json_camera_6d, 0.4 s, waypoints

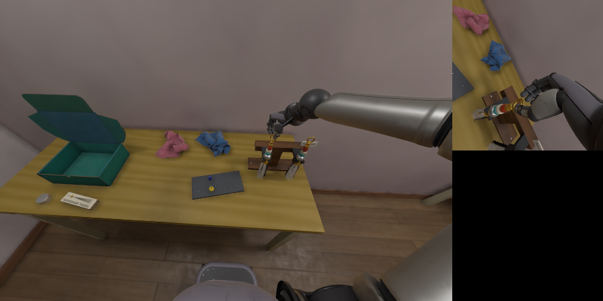R 172 -60 550, 1 66 75, -30 -71 63, 16, tips 12 25 104, 18 53 105, 3 54 105, -11 55 102. Base. Camera 694, 0 -65 -76
{"arm": {"position": [0.172, -0.060, 0.550], "rotation": [-0.955, 0.226, -0.191, -0.296, -0.714, 0.634], "gripper": 0.016, "thumb": [0.012, 0.025, 0.104], "index": [0.018, 0.053, 0.105], "middle": [0.003, 0.054, 0.105], "ring": [-0.011, 0.055, 0.102]}, "base": [0.000, 0.000, 0.000]}

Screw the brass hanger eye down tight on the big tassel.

{"arm": {"position": [0.176, -0.058, 0.551], "rotation": [-0.281, 0.726, -0.627, -0.960, -0.206, 0.192], "gripper": 0.016, "thumb": [0.012, 0.025, 0.104], "index": [0.018, 0.053, 0.105], "middle": [0.003, 0.054, 0.105], "ring": [-0.011, 0.055, 0.102]}, "base": [0.000, 0.000, 0.000]}
